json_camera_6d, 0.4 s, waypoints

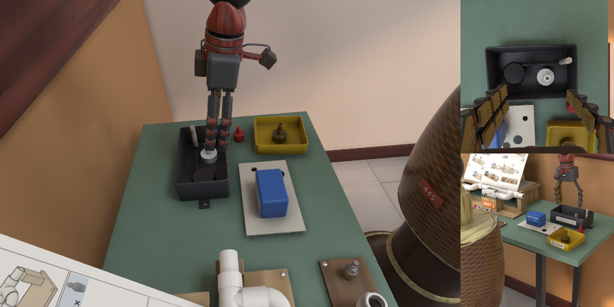R -32 -57 563, -11 69 72, -6 -72 69, 97. Camera 474, -5 -71 -70
{"arm": {"position": [-0.032, -0.057, 0.563], "rotation": [-0.992, -0.033, -0.124, -0.062, -0.724, 0.687], "gripper": 0.097}}

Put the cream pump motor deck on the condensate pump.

{"arm": {"position": [0.046, -0.013, 0.505], "rotation": [-0.824, -0.352, -0.444, -0.043, -0.743, 0.668], "gripper": 0.108}}
